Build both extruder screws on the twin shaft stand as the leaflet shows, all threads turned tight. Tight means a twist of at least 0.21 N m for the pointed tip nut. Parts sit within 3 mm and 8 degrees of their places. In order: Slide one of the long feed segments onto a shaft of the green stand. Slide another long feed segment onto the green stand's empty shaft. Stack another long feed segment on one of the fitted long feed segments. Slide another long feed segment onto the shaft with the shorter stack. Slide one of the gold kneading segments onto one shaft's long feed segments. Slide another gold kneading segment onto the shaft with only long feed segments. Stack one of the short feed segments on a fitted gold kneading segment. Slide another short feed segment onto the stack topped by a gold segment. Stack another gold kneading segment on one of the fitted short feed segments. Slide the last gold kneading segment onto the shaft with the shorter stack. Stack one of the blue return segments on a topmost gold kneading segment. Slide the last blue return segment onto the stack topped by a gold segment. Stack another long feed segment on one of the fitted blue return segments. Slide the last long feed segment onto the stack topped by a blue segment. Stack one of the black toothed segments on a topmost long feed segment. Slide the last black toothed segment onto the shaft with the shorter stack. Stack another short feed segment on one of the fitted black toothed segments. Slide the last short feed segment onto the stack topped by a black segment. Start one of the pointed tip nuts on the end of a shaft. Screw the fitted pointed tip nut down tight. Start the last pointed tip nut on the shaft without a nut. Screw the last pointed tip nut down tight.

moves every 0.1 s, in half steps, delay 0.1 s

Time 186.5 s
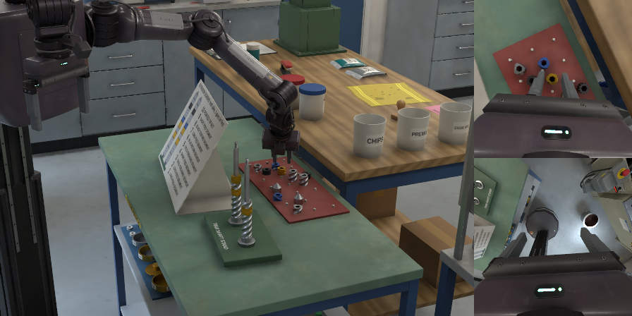C523 R414616568500600500443500418110e337541560 L534718750508587550599501483034e475609734

L497530500
L498524499
L496512499
hold
hold
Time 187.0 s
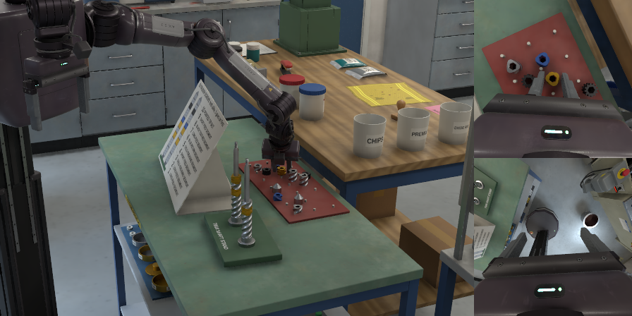C523 R414616568500600500443500418110e337541560 L534725750508587549599500483034e476614729

hold
L498496499498500499485
hold
hold
hold
L497498500
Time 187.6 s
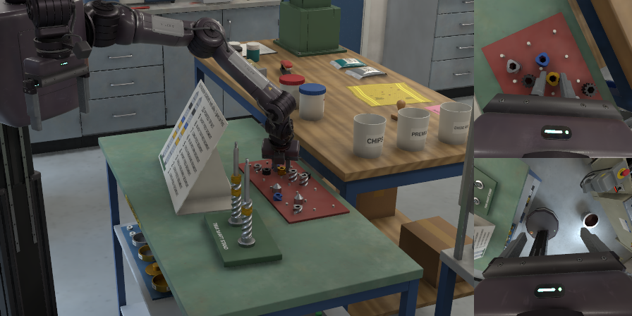C523 R414616568500600500443500418110e337541560 L534725750509587549599500483027e475614730

hold
L497494500
L497476500501500498490
L496452499
L496430495500500500500
L496420488502504501500e497458522
L498426469502510501500e497462515
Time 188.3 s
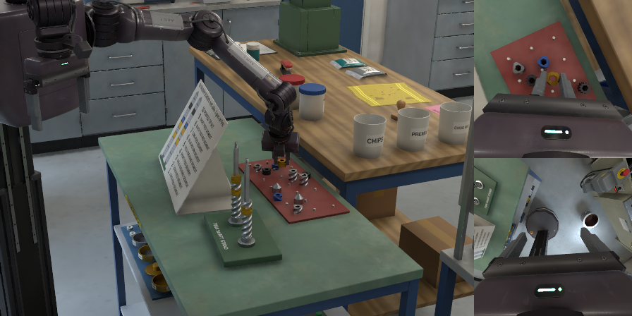C523 R414616568500600500443500418110e337541560 L534716749509587549599499483026e474608735

L498440447500514500500
L496444429500518500500
L494444418502522501500
L495444411500524500500
L493446409500524500500
